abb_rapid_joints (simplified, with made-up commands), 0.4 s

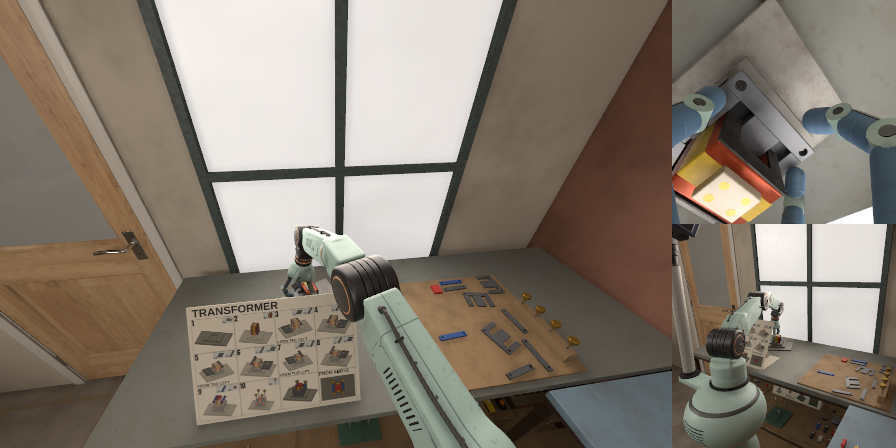R joints -18 65 44 13 69 -33, 634 267 68, -9 21 -97, 70 71 9, 69, tips 0 -55 147, 21 12 143, -36 33 146. Torso joints 321. Base. Camera 57 199 734, 84 -11 -53, -13 -99 0
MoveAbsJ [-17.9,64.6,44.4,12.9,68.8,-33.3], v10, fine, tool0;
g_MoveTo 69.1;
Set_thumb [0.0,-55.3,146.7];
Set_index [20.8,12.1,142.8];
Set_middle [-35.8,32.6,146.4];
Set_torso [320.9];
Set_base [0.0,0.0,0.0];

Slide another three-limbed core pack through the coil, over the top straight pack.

MoveAbsJ [-17.1,64.9,43.5,12.8,69.5,-33.9], v30, fine, tool0;
g_MoveTo 54.4;
Set_thumb [0.0,-38.2,145.6];
Set_index [20.2,11.8,142.2];
Set_middle [-21.5,12.2,142.2];
Set_base [0.0,0.1,0.0];
